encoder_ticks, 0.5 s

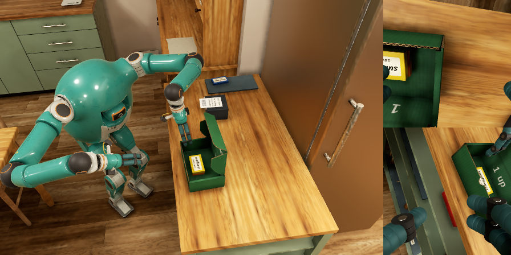R joints 73 83 -22 104 126 -73 1, 504 -190 1015, 10 75 -65, 74 37 55, 40, tips 0 -30 145, 12 28 147, -12 28 147. L joints 123 51 -71 95 96 -102 34, 527 89 969, 10 11 -99, -79 61 -2, 118, tips 0 68 145, 12 -67 147, -12 -67 146. Torso joints 377. Base. Camera 1144 -567 1898, -47 53 -71, 77 64 -3
2876,2988,1795,3233,3476,1220,2064,40,0,-30,145,12,28,147,-12,28,147,3446,2631,1244,3127,3136,890,2430,118,0,68,145,12,-67,147,-12,-67,146,377,0,0,2048

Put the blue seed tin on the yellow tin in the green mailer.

2878,2988,1798,3233,3475,1216,2068,40,0,-29,145,12,28,147,-12,29,147,3454,2898,1211,3339,3247,891,2730,118,0,68,145,12,-67,147,-12,-66,147,375,0,0,2048
